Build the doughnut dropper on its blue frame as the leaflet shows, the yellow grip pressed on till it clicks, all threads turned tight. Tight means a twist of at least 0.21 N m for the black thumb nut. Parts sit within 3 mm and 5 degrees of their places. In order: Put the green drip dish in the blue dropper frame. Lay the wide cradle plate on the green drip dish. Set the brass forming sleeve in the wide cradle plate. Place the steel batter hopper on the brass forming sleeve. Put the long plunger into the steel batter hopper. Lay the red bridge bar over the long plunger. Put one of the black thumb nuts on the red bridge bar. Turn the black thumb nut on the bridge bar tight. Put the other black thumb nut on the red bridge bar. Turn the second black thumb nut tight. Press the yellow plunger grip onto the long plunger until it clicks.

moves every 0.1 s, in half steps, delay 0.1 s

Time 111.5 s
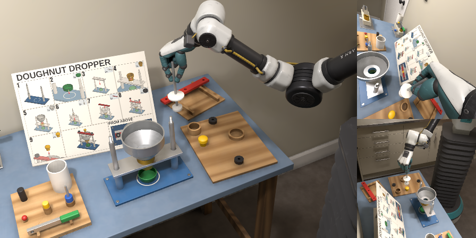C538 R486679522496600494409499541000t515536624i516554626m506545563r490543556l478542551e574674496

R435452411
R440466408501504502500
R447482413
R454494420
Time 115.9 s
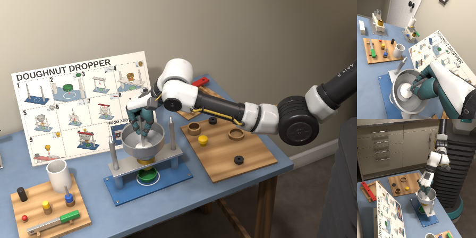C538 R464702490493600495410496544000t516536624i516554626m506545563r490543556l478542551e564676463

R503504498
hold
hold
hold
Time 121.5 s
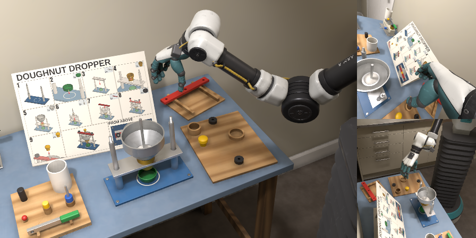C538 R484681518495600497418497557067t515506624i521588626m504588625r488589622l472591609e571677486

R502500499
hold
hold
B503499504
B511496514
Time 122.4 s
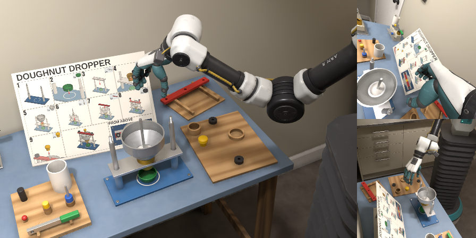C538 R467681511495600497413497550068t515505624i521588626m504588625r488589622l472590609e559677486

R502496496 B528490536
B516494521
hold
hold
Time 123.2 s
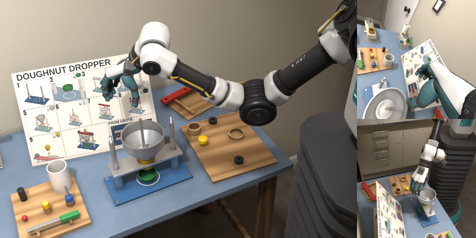C538 R450681502495600496409497542068t515505624i521588626m504588625r488589622l472590609e541677485

hold
hold
hold
hold
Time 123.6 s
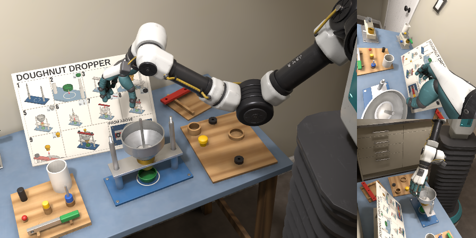C538 R449682502496600496409498542068t515505624i521588626m504588625r488589622l472590609e541677485

hold
R503496500
R508494504500502500500
R523500518500508500500
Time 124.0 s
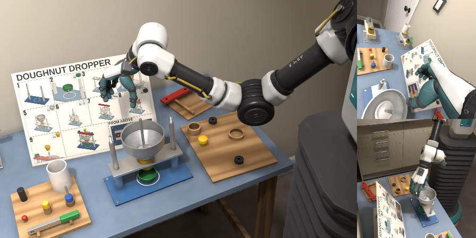C538 R450682502496600496409498542068t515505624i521588626m504588625r488589622l472590609e541677485

R537508532500514500500
R555518554502522499500
R569524567502528499500
R577530578502530499500
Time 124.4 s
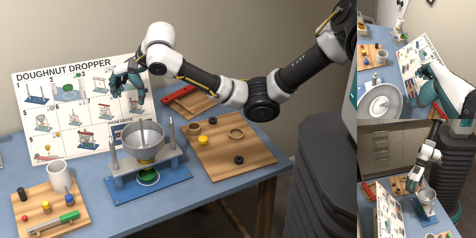C538 R457684510496600497414498551068t515505624i521588626m504588625r488589622l472590609e546679491

R578532580500530497500
R576534584500528497500
R571536584500526497500
R566538588502522499500
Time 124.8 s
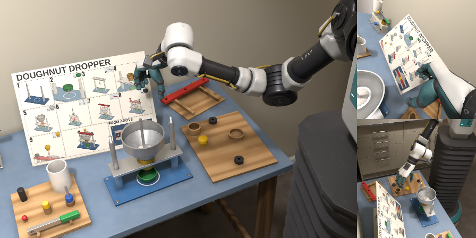C538 R473692528496600498427499568068t515505624i521588626m504588625r488589622l472590609e565679512

R561538591502520499500
R558542594502516499500
R551542594500514497500
R546544594500512497500
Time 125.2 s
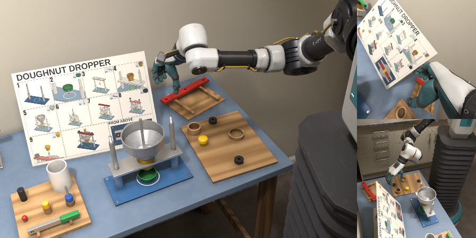C538 R482699544497600499434498575068t515505624i521588626m504588625r488589622l472590609e578670527

R540546596499510498500
R538550596500508500500
R534552598502506499500
R527554598
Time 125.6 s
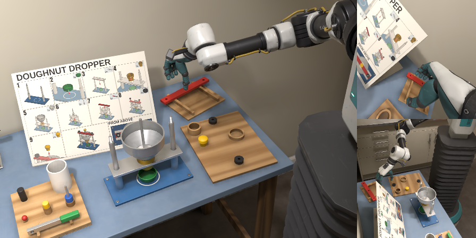C538 R491710565498600499439500580068t515505624i521588626m504588625r488589622l472590609e588653541

R521556597
R518558595502498499500
R514558590
R512554580502498499500
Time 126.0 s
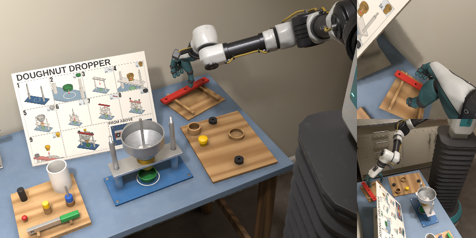C538 R494720581499600499439500579068t515505624i521588626m504588625r488589622l472590609e587655540

R509550565502498499500
R506540544
R502532528502498499500
R501522512
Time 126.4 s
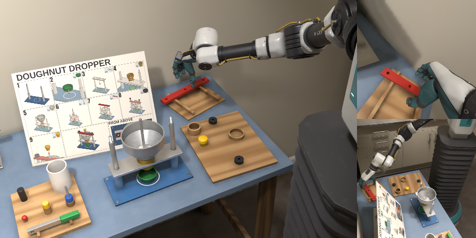C538 R495729593500600499438500579068t515505624i521588626m504588625r488589622l472590609e581662535

R501514502
R500508497
R500502497
hold
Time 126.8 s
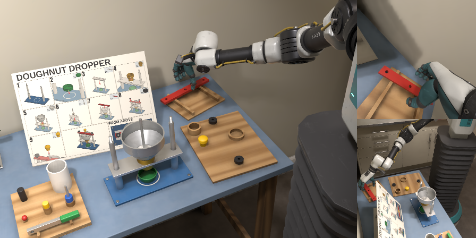C538 R495733595500600500438500579068t515505624i521588626m504588625r488589622l472590609e577665532

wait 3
R499496496
hold
R499496496
hold
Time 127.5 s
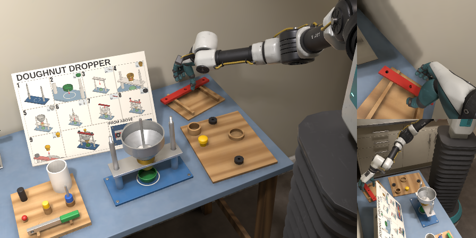C538 R495733595500600500438500579068t515505624i521588626m504588625r488589622l472590609e577665532

hold
R500504497
R500514497
R499528496
R500534497
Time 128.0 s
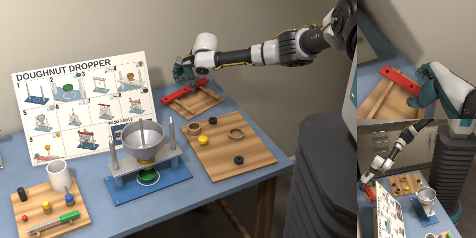C538 R495735594500600500438500579068t515505624i521588626m504588625r488589622l472590609e576666531

R500530497
R502518496
R502506496
R502500496
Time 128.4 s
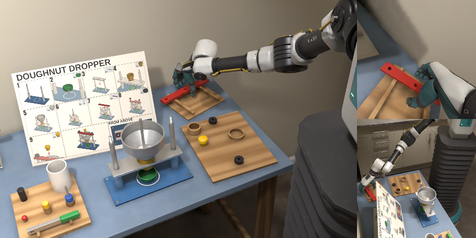C538 R495741594500600500438500578068t515505624i521588626m504588625r488589622l472590609e572668528

hold
Rt500505500i500497500m500495500r500496500l500495500
hold
Rt500505500i500497500m500495500r500496500l500495500
